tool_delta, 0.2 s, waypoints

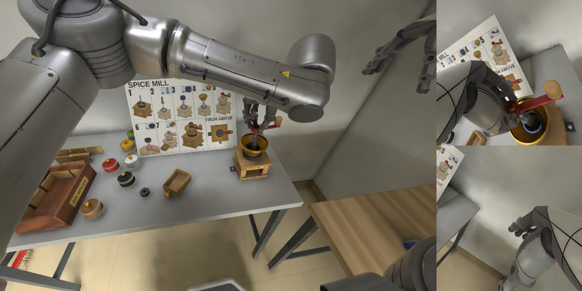R 414 138 388, 0 100 -1, -18 1 98, 104, tips 9 -10 133, 25 112 135, 7 113 135, -11 113 131. L 120 293 407, 0 100 -1, 50 -1 -86, 19, tips 16 -34 133, 26 -69 135, 5 -69 135, -11 -46 60. Base. Camera 491, 0 68 74, 100 0 0

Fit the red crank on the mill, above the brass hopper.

R500500500t500500500r500500500 L500499505500500499485t499465484i497518493m500521490r500500500 B500500500
